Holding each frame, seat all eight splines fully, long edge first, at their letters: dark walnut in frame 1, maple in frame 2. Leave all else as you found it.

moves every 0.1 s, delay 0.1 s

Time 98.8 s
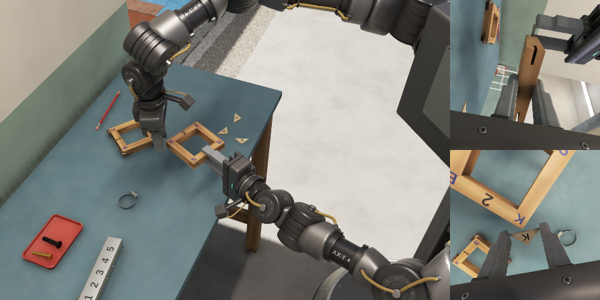C547 R467725460508600500500500400038e511636491 L493725454430500572500400500019e588716363

hold
R500500500
hold
R502500500
R505499500
R506498500
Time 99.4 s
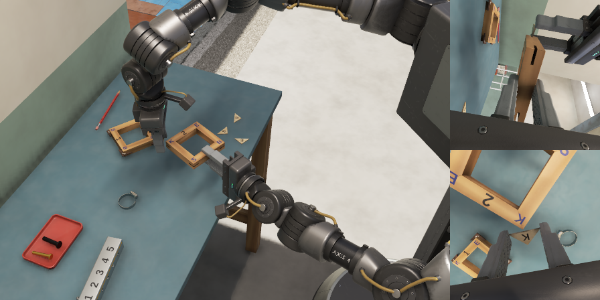C547 R467725460508600500500500400038e511636492 L493725454430500572500400500019e588716363

R505499500
hold
R501502500
hold
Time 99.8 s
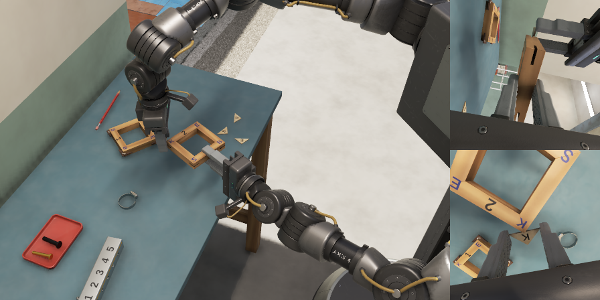C547 R469724461508600500500500400038e512636493 L493725454430500572500400500019e588716362

R501503500
R501502500
R501503500500501501500
R501502500500501503500
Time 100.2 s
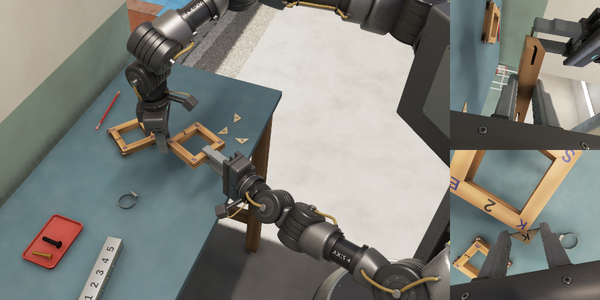C547 R469726461508600500500500400038e511636493 L493725454430500572500400500019e588716362

R502500500500500505500
R503498500500500505500
R503497499499500504500
R503498499
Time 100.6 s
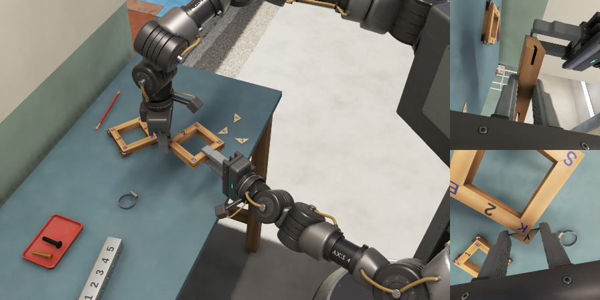C547 R470725461502600500499500400038e512636497 L493725454430500572500400500019e588716362

hold
hold
hold
R499499500
R499499501501500501510
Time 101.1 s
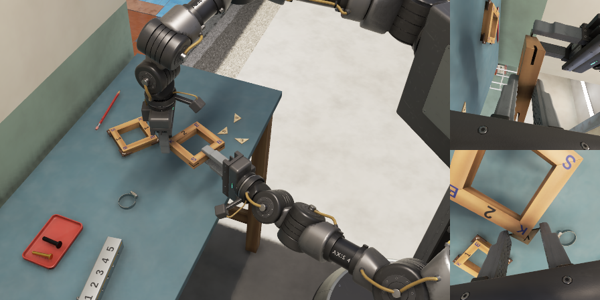C547 R470725460501600499499499400038e512635500 L493724454430500572500400500019e588716363

R499499501501500501506
hold
hold
hold
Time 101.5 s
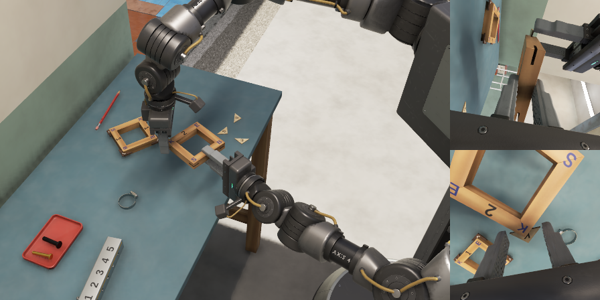C547 R470725461500600500499500400044e512635499 L493725454430500572500400500019e588716363

R496501500
R492502500
R490502500
R491502500
R494501500
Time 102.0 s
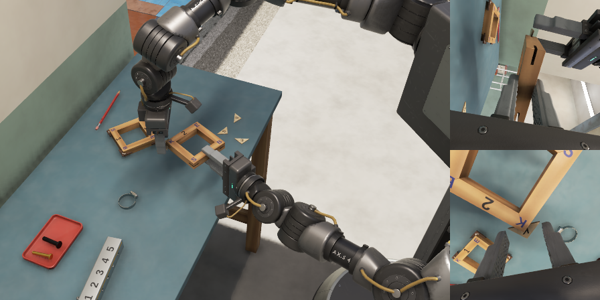C547 R467726461500600500499500400044e512636497 L493725454430500572500400500019e588716363

hold
R500499500500500501500
R500499500500500501479
hold
